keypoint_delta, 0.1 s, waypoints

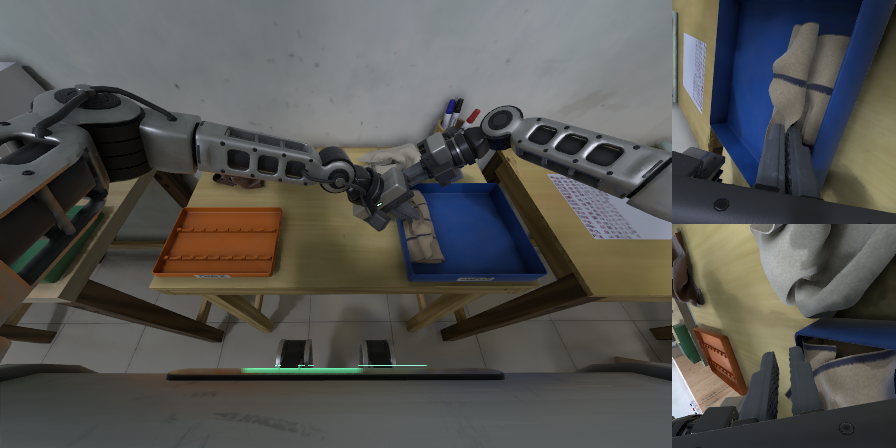R 150 384 374, -74 67 0, 67 74 0, 12. L 161 386 281, 79 61 0, -61 79 0, 2. Base. Head 0 56. Camera 446, 0 83 56, 100 0 0

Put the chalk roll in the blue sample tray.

R500495506502503500502502500 L500500500503496500498503500 B500500500 E499499
